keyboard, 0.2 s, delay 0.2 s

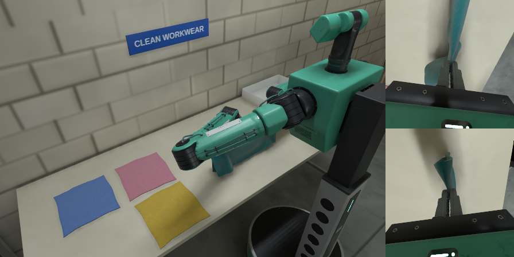R 407 860 1204, -1 100 -1, 55 -1 -83, 4. L 143 861 1018, 0 100 -1, 57 0 -82, 4. Base. Camera 1025, -3 58 81, 100 5 0

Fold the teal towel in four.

-
